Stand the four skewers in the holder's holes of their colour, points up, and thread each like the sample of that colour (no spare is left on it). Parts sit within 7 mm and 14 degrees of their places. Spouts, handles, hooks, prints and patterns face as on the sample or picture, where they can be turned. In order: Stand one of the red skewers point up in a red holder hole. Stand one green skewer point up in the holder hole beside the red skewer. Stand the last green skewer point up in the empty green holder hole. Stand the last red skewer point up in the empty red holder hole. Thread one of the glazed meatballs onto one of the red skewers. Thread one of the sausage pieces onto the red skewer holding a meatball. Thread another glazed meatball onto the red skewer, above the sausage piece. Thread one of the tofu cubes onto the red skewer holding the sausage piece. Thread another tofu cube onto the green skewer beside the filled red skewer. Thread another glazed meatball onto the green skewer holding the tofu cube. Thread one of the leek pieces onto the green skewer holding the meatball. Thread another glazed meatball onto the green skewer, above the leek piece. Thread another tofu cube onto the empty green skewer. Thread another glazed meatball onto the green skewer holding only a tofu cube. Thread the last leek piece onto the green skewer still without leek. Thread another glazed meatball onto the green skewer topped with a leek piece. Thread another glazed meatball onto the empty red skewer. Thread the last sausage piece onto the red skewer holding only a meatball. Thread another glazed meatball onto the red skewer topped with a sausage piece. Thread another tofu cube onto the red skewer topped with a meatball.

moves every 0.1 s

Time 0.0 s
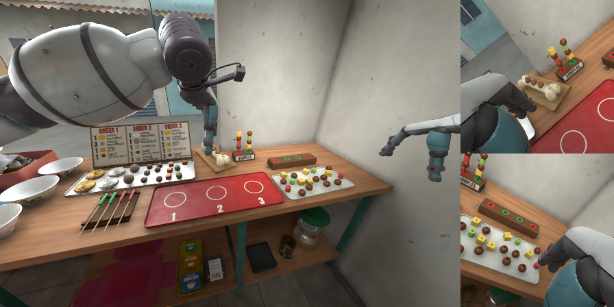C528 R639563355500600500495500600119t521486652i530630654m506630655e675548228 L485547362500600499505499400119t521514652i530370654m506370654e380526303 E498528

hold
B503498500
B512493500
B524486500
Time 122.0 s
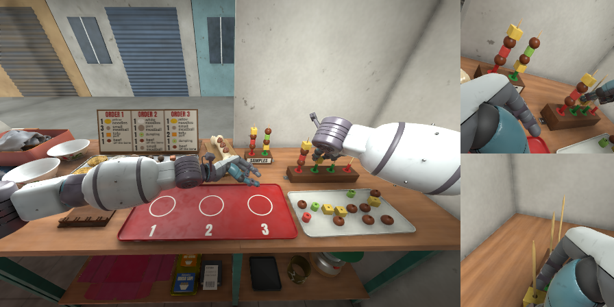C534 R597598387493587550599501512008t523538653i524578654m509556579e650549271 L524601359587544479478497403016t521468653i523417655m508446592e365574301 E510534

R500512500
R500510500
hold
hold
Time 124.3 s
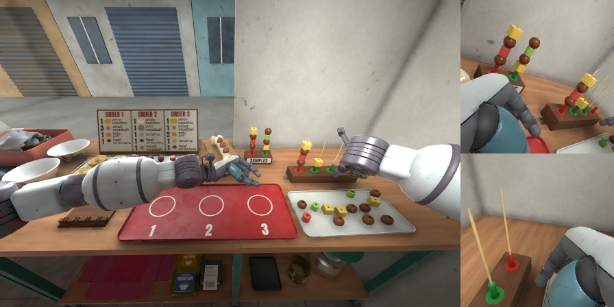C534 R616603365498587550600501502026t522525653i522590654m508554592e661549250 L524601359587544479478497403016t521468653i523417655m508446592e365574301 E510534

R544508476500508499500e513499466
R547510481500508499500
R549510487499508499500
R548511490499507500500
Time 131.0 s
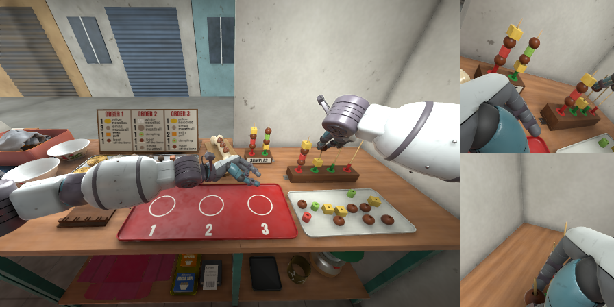C534 R597583387489587549598501520007t522539652i523578654m509556578e651543269 L524601359587544479478497403016t521468653i523417655m508446592e365573301 E510534

R500520500
R500520500
R500522500
R500519501
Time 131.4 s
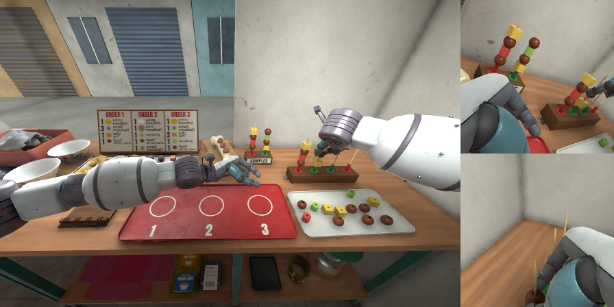C534 R597590387489587549598501520007t522539652i523578654m509556578e652547269 L524601359587544479478497403016t521468653i523417655m508446592e365574301 E510534

R500515501
R500511500
hold
hold
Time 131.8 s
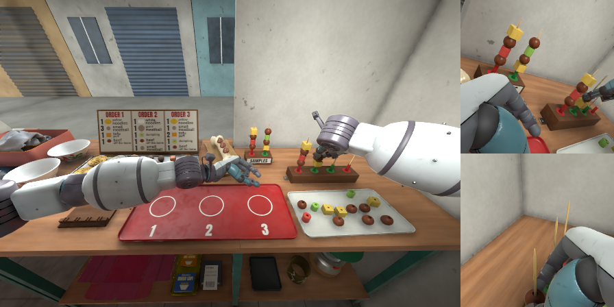C534 R597595387489587549598501520007t522539652i523578654m509556578e651548269 L524601359587544479478497403016t521468653i523417655m508446592e365574301 E510534

hold
R500500501t501506498i501495499
Rt500502500i500498500
Rt500499500i500501500
R500500500
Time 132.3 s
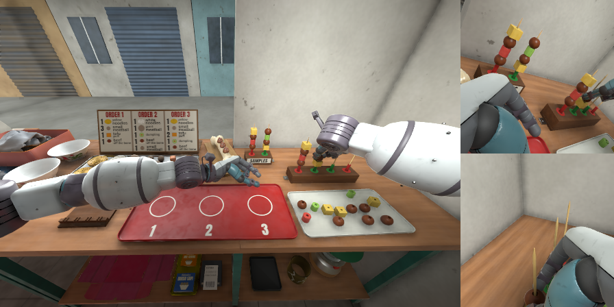C534 R597595387489587549598501520010t522537653i523580654m509556578e651548269 L524601359587544479478497403016t521468653i523417655m508446592e365574301 E510534

Rt500499500i500501500
hold
R500500500t500497500i499503500
R500500499t500492500i499507500m500499504
R501500496t500491500i499508500m500498508
R502500491t499494500i499505500m500498509
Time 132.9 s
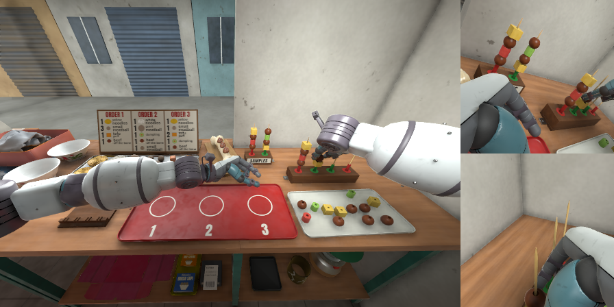C534 R597595386489587549598501520020t522530653i522587654m509555582e652548268 L524601359587544479478497403016t521468653i523417655m508446592e365574301 E510534

R505500483i500501500m500499509e509496486
R510500475m500500507
R518505469i500499501m500500503
R526512467m500501502
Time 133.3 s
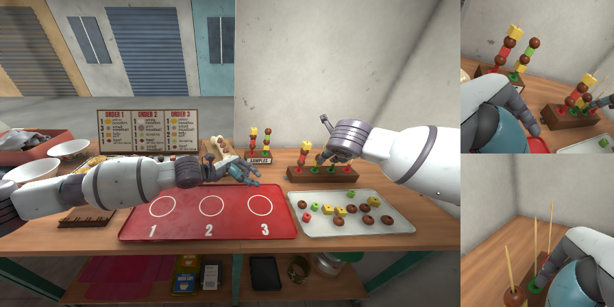C534 R601595378490587549598501520022t521528653i522588654m509554591e657548260 L524601359587544479478497403016t521468653i523417655m508446592e365574301 E510534

R533518466
R536520466e519502454
R537522465500501499500m500500501e517501454
R535522467e515500455
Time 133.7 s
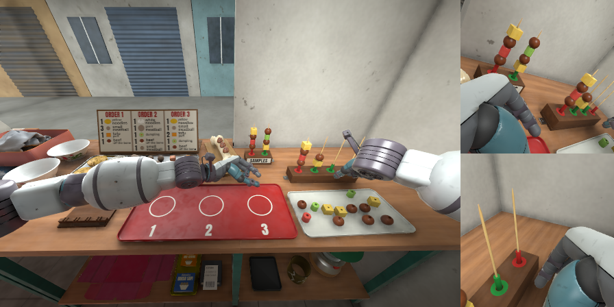C534 R613602366490587549598501520023t521528653i522588655m509554592e664549242 L524601359587544479478497403016t521468653i523417655m508446592e365574301 E510534

R529522474
R523522483
R513518493
R505513500
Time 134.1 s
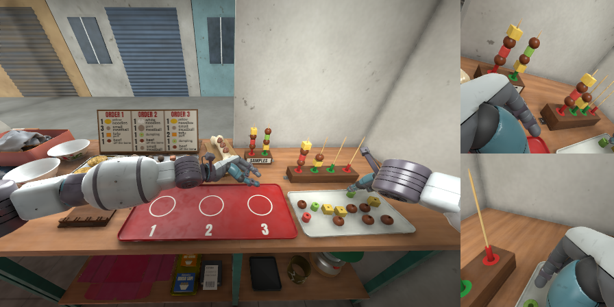C534 R625611356491587549598500519022t521528653i522588655m509554593e668550231 L524601359587544479478497403016t521468653i523417655m508446592e365574301 E510534

hold
R500502501
hold
hold
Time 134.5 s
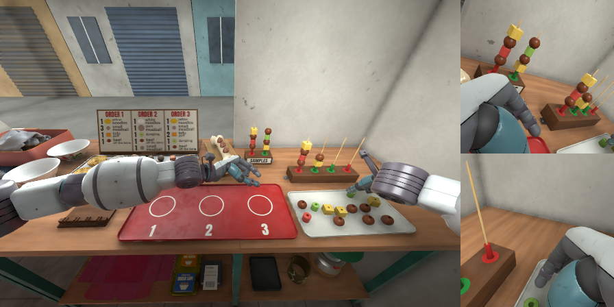C534 R625613357491587549598500519022t521528653i522588655m509554593e668551231 L524601359587544479478497403016t521468653i523417655m508446592e365574301 E510534

hold
R499510503i500497500
R499519505t500504501i501493500
R499520505
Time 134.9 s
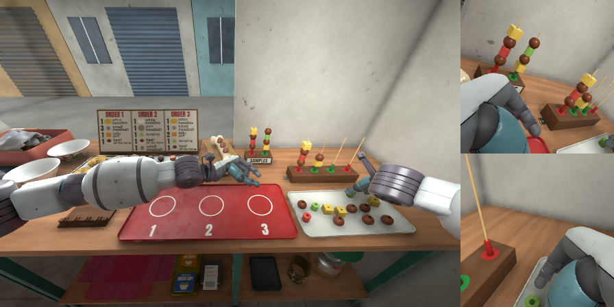C534 R625616358491587549598500519020t521528653i523585655m509554593e667552233 L524601359587544479478497403016t521468653i523417655m508446592e365574301 E510534

R500512504t500504500i501493499
Rt500506500i500494500
R500502500i500495500
Rt500505500i500496500
